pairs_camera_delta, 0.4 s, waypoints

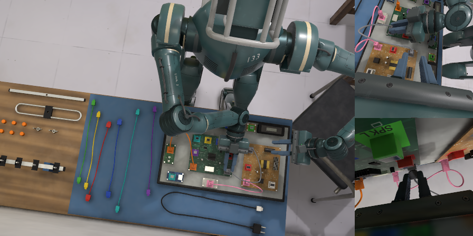R 197 190 1356, -13 95 29, 99 14 -3, 17. L 352 106 1270, -73 5 69, 14 -97 21, 26. Base. Camera 1420, 1 -21 -98

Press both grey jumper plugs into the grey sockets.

R: position x=-1 y=+3 z=+15 rotation rx=+1.8 ry=+0.0 rz=-0.1 grip=-17 | L: position x=+0 y=+2 z=+0 rotation rx=+0.1 ry=+0.0 rz=+0.0
